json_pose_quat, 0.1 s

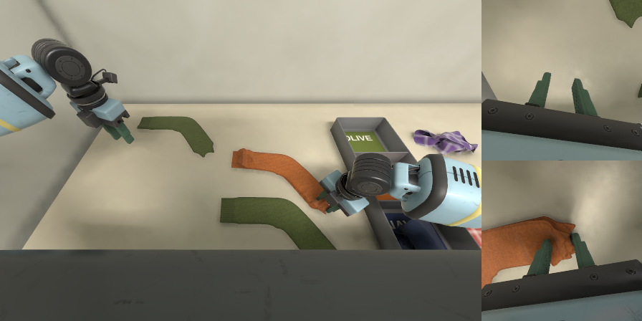R 385 -269 815, 9 6 -99, -86 -50 -11, 35. L 522 344 974, 1 -1 -100, -33 -94 1, 36. Base. Head 0 54. Camera 165 0 1347, 59 0 -81, 0 -100 0
{"right": {"position": [0.385, -0.269, 0.815], "rotation": [0.047, -0.867, 0.496, -0.026], "gripper": 0.035}, "left": {"position": [0.522, 0.344, 0.974], "rotation": [0.004, 0.986, -0.169, 0.005], "gripper": 0.036}, "base": [0.000, 0.000, 0.000], "head": [0.001, 0.940]}

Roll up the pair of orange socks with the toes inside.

{"right": {"position": [0.389, -0.267, 0.813], "rotation": [0.050, -0.867, 0.496, -0.024], "gripper": 0.027}, "left": {"position": [0.523, 0.344, 0.974]}}
